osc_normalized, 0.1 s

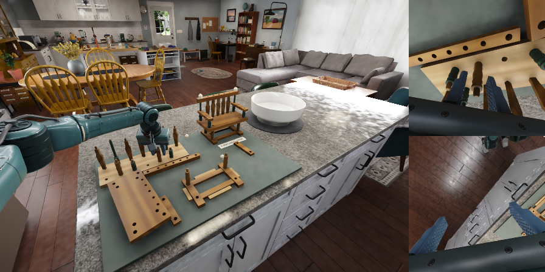R 337 -333 407, 0 0 -100, 0 100 0, 110. L 643 299 75, 26 5 -96, -18 98 1, 34. Base. Head 10 33. Camera 117 15 516, 83 15 -54, 17 -98 0

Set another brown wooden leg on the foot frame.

[0.000, 0.000, 0.000, 0.000, 0.000, 0.000, -1.00, 0.000, 0.000, 0.000, 0.000, 0.000, 0.000, 1.00, 0.000, 0.000, 0.000, 0.000, 0.000]
